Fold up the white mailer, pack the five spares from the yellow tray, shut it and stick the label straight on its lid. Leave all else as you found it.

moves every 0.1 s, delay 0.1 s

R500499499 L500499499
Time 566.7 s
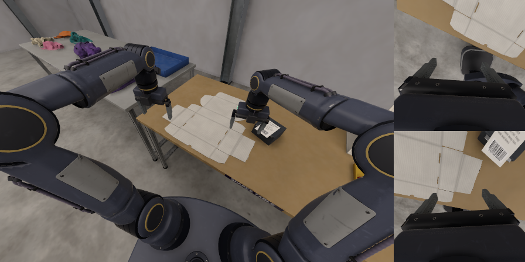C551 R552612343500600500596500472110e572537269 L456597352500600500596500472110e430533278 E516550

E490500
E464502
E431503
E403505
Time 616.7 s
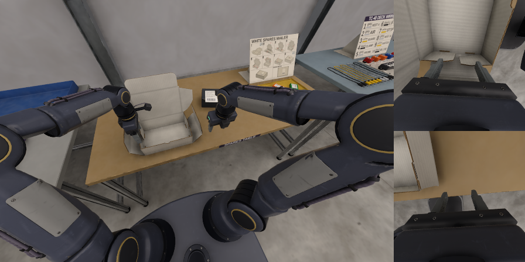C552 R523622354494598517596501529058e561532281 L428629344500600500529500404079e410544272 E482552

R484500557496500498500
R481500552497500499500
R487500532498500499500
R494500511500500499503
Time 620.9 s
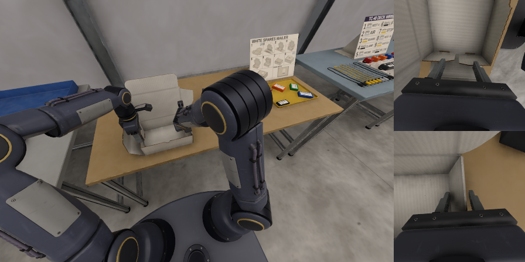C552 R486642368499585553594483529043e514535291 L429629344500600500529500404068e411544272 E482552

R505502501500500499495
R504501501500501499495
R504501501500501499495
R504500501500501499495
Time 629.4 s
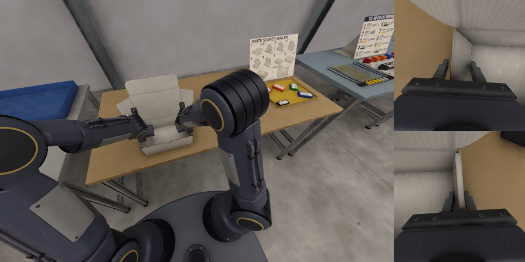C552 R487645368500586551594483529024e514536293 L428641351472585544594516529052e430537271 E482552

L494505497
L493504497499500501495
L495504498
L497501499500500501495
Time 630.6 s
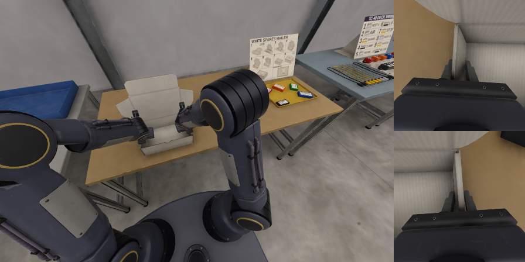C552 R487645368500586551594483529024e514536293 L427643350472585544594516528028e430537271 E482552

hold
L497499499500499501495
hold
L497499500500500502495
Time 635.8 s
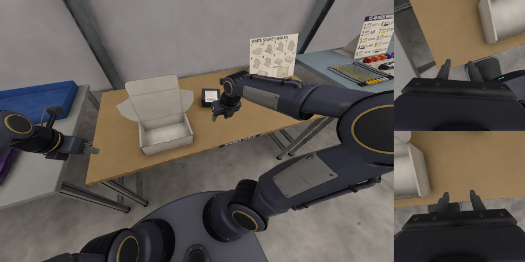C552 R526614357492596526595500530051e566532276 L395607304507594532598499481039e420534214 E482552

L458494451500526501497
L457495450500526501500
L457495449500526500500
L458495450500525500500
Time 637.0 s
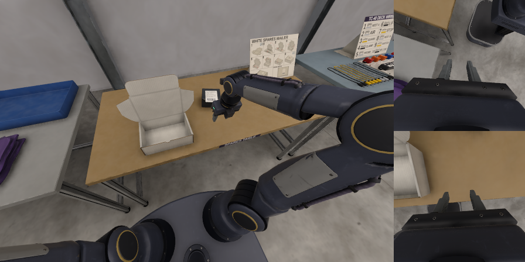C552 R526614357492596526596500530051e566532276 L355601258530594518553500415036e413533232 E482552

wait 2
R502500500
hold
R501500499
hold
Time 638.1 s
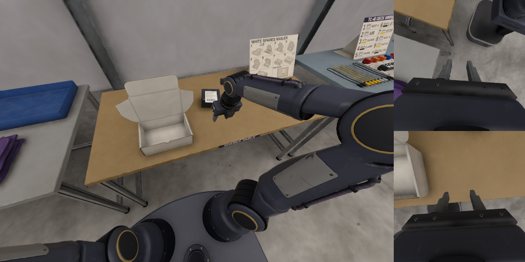C552 R527614358492596527596499530051e568533278 L355602258530594518553500415036e415533233 E482552

B520458501
B523451501
B525446501
B527442500
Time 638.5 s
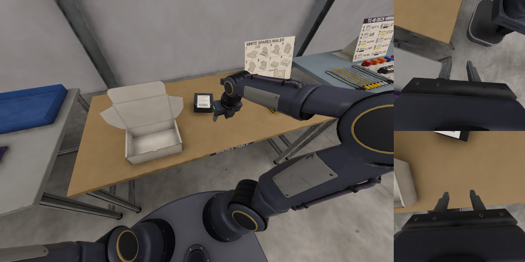C552 R527614358492596526596500529051e569532279 L355601258529594518553500415036e417533234 E482552

B528441500
B528441501
L500500499 B527442501
B525446501
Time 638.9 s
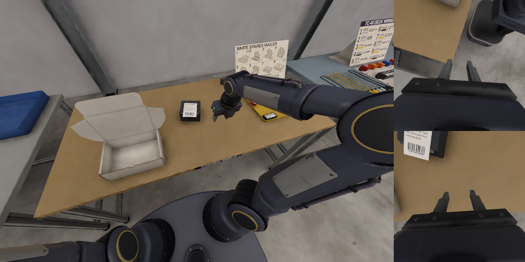C552 R527614357492596526596500530051e568532278 L355601258529594518553500415036e416533233 E482552

B523451500
B519460500
B515469500
B510479501
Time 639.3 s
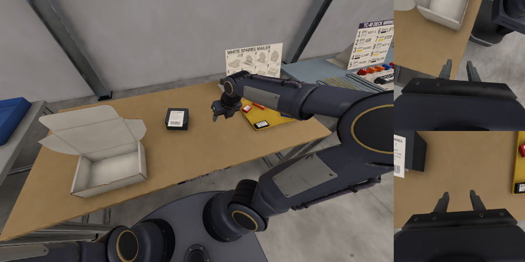C552 R527614357492596526596500530051e567532277 L355601258529594518553500415036e414533232 E482552

B505489501
hold
hold
hold
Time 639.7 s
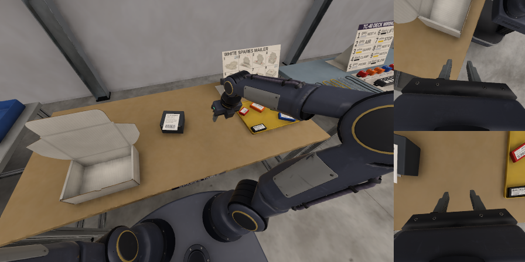C552 R527614357492596526596500530051e566532276 L355601258529594518553500415036e413533231 E482552

hold
hold
hold
R505500500500500500509
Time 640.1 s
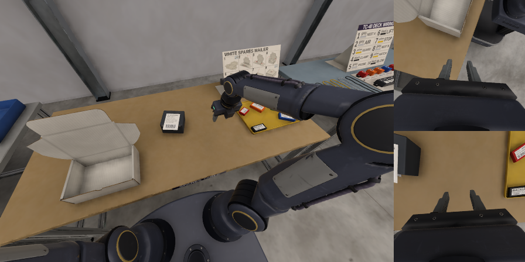C552 R527614357492596526596500530051e566532276 L355601258529594518553500415036e414533231 E482552

R525505503501500500500
R547509507502499501519
R558512508503499502500
R559512508503499501529
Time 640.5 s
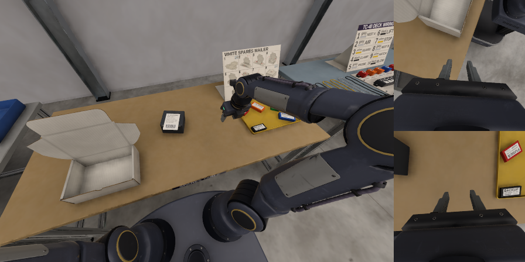C552 R543617360491595529595500531061e569533273 L355601258529594518553500415036e414533231 E482552

R560512508503499501500
R558511509503500501510
R559512509503500500500
R559512509503499500500
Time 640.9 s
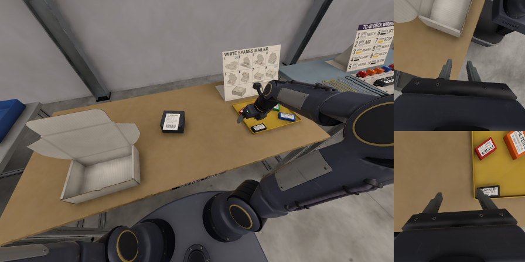C552 R568623364489594532595501531085e567533275 L355601258529594518553500415036e413533231 E482552

R560512509503499500500
R556511509503499500500
R535507505
R512502501
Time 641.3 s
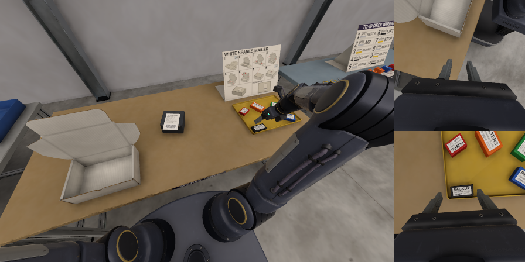C552 R590627367488593535595500532085e562534288 L355601258529594518553500415036e413533231 E482552

hold
hold
hold
hold
hold
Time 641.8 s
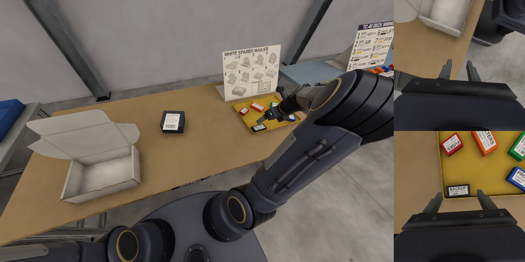C552 R590627367488593535595500532085e562534288 L355601258529594518553500415036e413533231 E482552

R499499499
hold
hold
hold
R499516500
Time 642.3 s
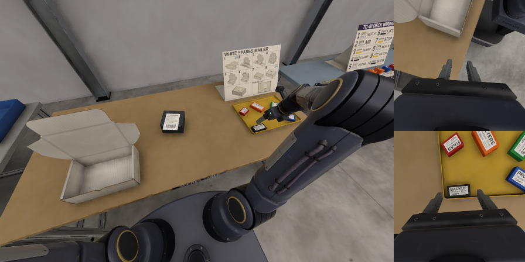C552 R589627367488593535595500532085e562534288 L355601258529594518553500415036e413533231 E482552

R497531500
R497532501
R499525501
R500513501
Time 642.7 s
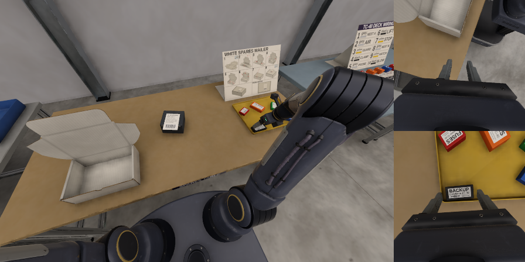C552 R588640368488593535595500532085e561536296 L355601258529594518553500415036e414533231 E482552

hold
R500500499
hold
hold
R501503500
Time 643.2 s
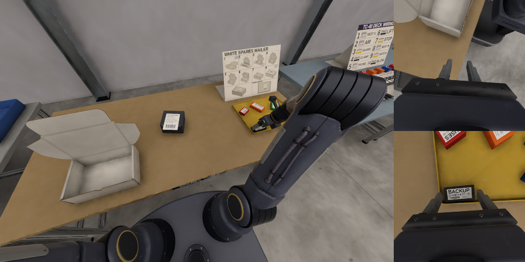C552 R588641368488593535595500532085e561537297 L355601258529594518553500415036e413533231 E482552

R501508501e498504510
R501510502e498504512
R501508502e500504509
R501504500e501503505
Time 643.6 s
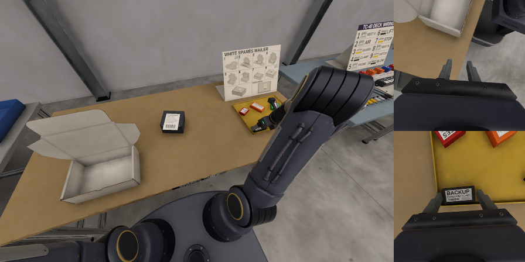C552 R589645369488593535595500532085e561538301 L355601258529594518553500415036e413533231 E482552

hold
R500500499
R500500499500499500497
hold
hold
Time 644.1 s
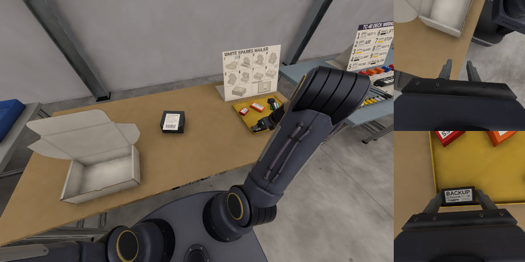C552 R589645369488593535594500533085e561538301 L355601258529594518553500415036e413533231 E482552

hold
hold
R500499500500500501497
hold
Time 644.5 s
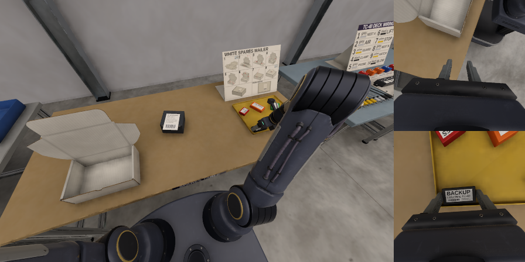C552 R589645369488593535594500533080e561539302 L355601258529594518553500415036e413533231 E482552

R501499499500500500497
hold
hold
R500496499
R500479500501500500497
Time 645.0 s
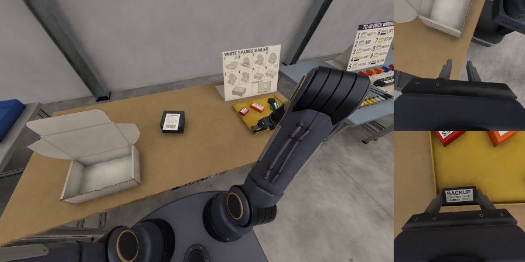C552 R589645369488593535594500533079e561538301 L355601258529594518553500415036e413533231 E482552

R500464500
R501472499
R501490498
hold
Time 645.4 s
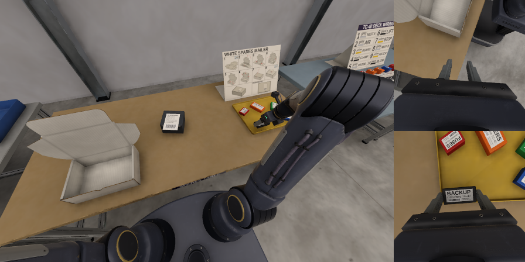C552 R589635369488593536594500533079e561535294 L355601258529594518553500415036e414533231 E482552

hold
R474496491
R447493482500501500500
R434491477
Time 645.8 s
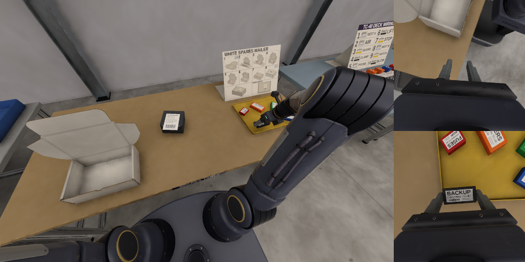C552 R581634366488593536594500533079e562533285 L355601258529594518553500415036e413533231 E482552

R436492477
R437493478
R438493478
R438492479
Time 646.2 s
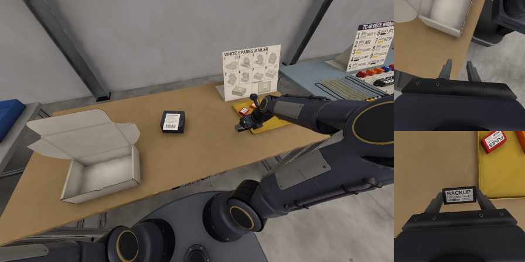C552 R554631357488592536595500533079e571534271 L355601258529594518553500415036e413533231 E482552

R437492478
R437493478
R437493478499501501500
R437493478
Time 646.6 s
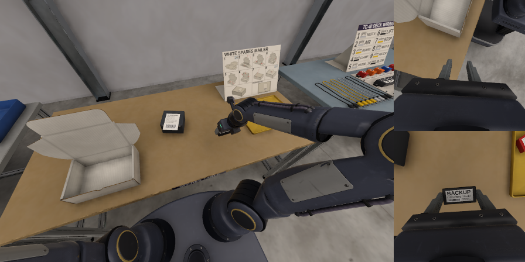C552 R526628348488593536595499532079e571534272 L355601258529594518553500415036e414533231 E482552

R437492478
R436492478
R437493478
R437493478e459493514
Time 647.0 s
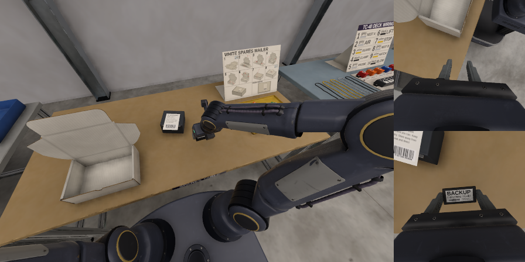C552 R499624339488593536595500532079e559531280 L355602258529594518553500415036e414533231 E482552

R438493479500501501500
R438493480
R438494481
R438495482
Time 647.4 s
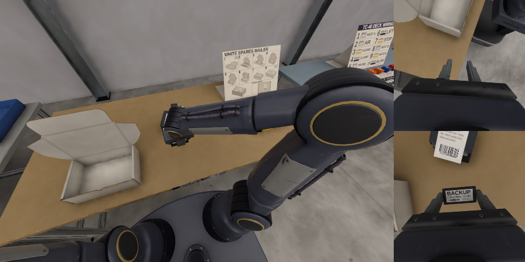C552 R472622330489593536595500531079e539529284 L355602258529594518553500415036e414533231 E482552

R439496484500500500500
R440497486
R439498487
R439499487500500501500
